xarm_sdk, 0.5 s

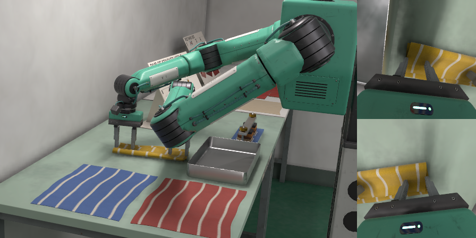R 650 -75 23, 0 2 -100, 99 11 0, 46. L 461 -90 22, -1 0 -100, 99 12 -1, 46. Base. Camera 57 1608 614, 23 -94 -26, -97 -25 6
right.set_servo_cartesian([650.2, -74.7, 23.4, 179.8, -0.9, 96.4])
right.set_gripper_position(358)
left.set_servo_cartesian([460.7, -89.9, 22.3, -179.6, -0.2, 97.2])
left.set_gripper_position(352)
base.move(0.0, 0.0, 0.0)

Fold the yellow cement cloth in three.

right.set_servo_cartesian([650.5, -74.8, 14.7, 179.7, -0.9, 96.3])
left.set_servo_cartesian([460.5, -90.7, 14.0, -179.9, 0.1, 97.2])
base.move(0.1, 0.1, 0.0)
